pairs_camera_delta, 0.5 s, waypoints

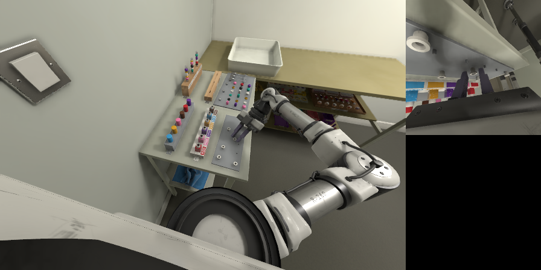R 158 11 642, -56 75 35, 56 66 -51, 25. Camera 544, 0 -61 -79

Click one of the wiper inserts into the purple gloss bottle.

position x=+0 y=-12 z=-17 rotation rx=+11.6 ry=+13.6 rz=-10.5
